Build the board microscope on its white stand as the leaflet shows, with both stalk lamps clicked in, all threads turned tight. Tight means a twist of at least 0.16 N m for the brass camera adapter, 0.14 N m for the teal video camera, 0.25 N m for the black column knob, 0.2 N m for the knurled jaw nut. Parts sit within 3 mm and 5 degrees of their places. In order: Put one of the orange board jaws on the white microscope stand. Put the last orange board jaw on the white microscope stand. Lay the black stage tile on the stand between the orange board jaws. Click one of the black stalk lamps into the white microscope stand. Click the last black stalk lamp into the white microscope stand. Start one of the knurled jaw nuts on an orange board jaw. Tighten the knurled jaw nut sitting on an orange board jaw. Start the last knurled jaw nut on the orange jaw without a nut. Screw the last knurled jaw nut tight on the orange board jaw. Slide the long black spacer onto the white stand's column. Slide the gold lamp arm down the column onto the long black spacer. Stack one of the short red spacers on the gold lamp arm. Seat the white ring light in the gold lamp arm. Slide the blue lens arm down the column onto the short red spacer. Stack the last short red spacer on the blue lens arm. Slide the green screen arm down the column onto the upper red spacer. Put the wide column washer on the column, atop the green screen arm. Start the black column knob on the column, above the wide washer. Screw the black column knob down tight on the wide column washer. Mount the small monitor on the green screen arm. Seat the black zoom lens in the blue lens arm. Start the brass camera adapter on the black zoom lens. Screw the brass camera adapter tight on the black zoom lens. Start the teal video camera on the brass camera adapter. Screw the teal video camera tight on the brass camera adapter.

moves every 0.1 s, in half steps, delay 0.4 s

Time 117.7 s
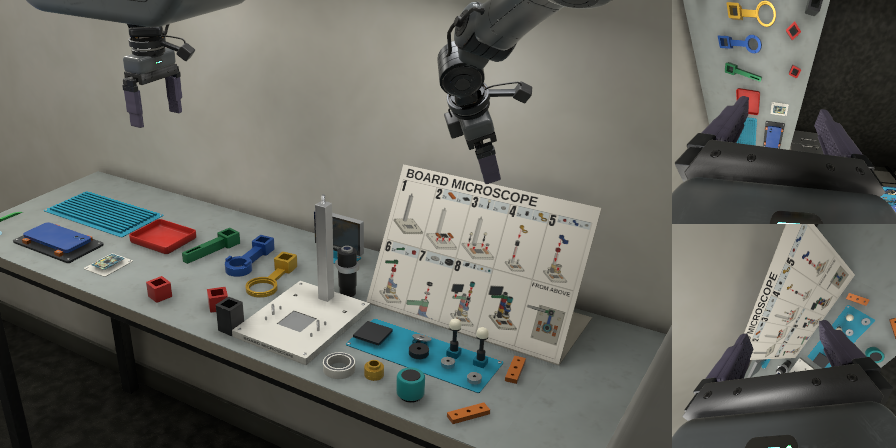C526 R563639584528589537515534407094e570537498 L407633641500600500442500418094e344524647

R468510403480490517500e494482469
R473506425484492514500
R481502448489496510500
R486502470493498505500
R494502489
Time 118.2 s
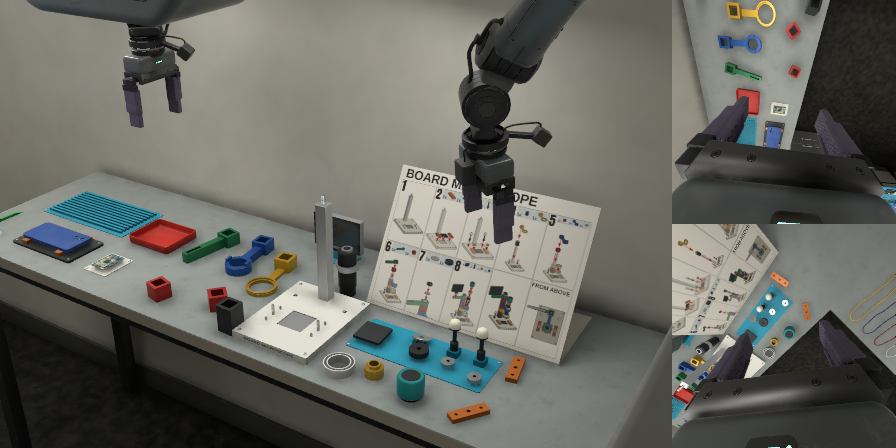C526 R555648539507600507532504405094e568528480 L407633641500600500442500418094e344524647

R500500500
hold
hold
hold
R500504500 L500504500
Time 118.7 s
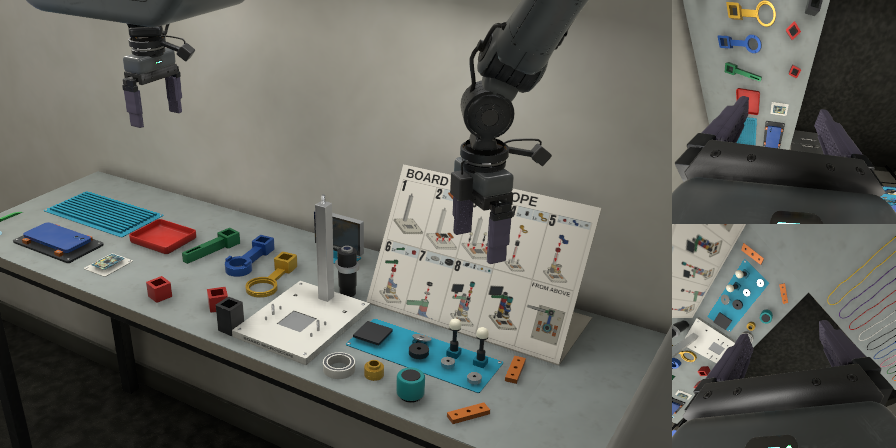C526 R551649529500600500535500406094e568528477 L407633641500600500442500418094e344524647

R500512500e500510500 L500510500e502512500
R500520500e500520498 L500520500e500522500
R500528500e500528498 L498528500e500530500
R500536500e500534498 L500536500e500536502
R498544500e500540502 L500544500e502542502
R500548500e501540504 L500548500e504544501
R500540500e500534502 L500540498e502536502
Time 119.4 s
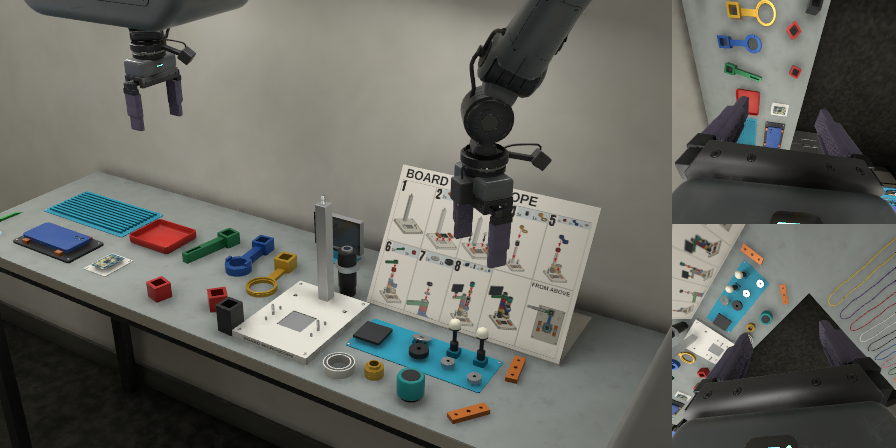C526 R551651529500600500535500406094e568530477 L407635641500600500442500418094e345526647

R500532500e500530500 L500532500e500530502
R500532500e500532498 L500532502e500534500
R500534500e500532498 L500534500e500536500
R500530500e500530498 L500530500e500532500
R500532500e500530500 L500530500e500532500
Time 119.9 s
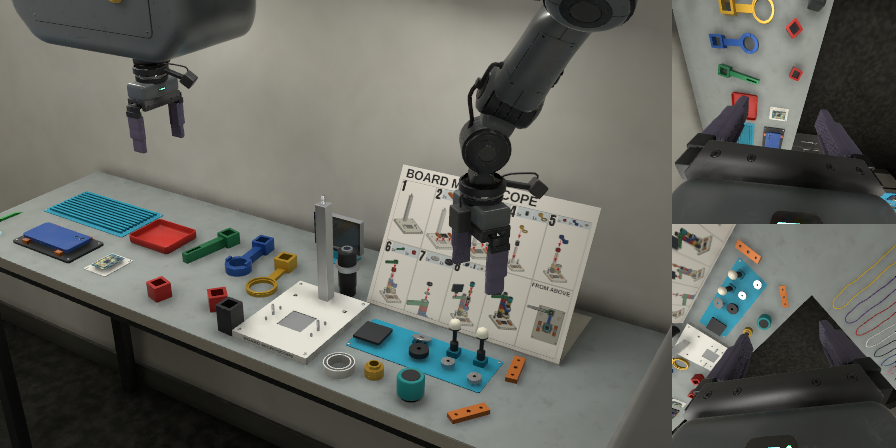C526 R551664529500600500535500406094e568542478 L407648641500600500442500418094e345539647

R500532500e500530500 L500530500e500532500
R500530498e500530498 L500530500e500530500
R500528500e499528496 L500528500e500530500
R500528502e500528498 L500528500e500530500
R500528500e500528500 L500530500e502528502
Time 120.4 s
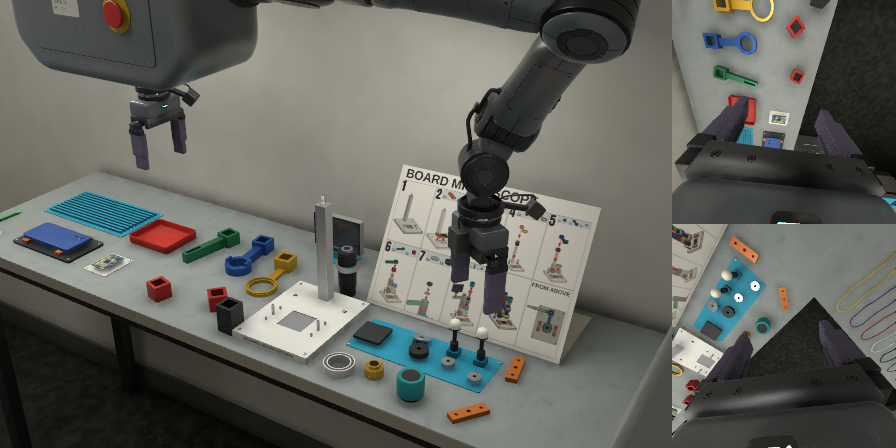C526 R551673529500600500535500406094e568551478 L407657641500600500442500418094e345548647

R500528500e500528498 L500530500e500530502
R500532500e500532498 L500532500e500534500
R500536500e500534500 L500534500e500536500
R500534500e500532500 L500532500e500534500
R500532500e500530500 L500534500e500532502
